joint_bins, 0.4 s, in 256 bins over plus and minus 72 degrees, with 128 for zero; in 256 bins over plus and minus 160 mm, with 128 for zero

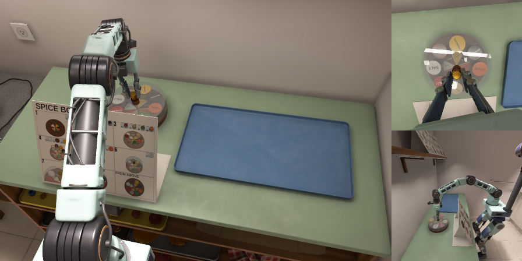R joints -10 61 9 54 -9 65 -172, 675 161 121, 1 -1 -100, 18 -98 1, 25. Torso joints 396. Base. Camera -153 -319 1043, 59 18 -79, 22 -97 -6

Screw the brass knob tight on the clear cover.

123 128 117 128 139 127 189 0 128 128 128 128
